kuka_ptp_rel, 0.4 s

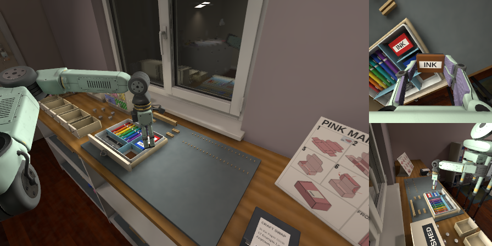R joints -67 108 85 116 72 86 -18, 652 51 117, 1 0 -100, -53 -85 -1, 62. Torso joints 583. Base. Camera 290 -427 563, 67 51 -54, 61 -79 0

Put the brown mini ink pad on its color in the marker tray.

PTP_REL {A1 -12.30, A2 1.66, A3 0.28, A4 8.00, A5 -0.67, A6 -3.84, A7 -21.24}
GRIP(58.0)
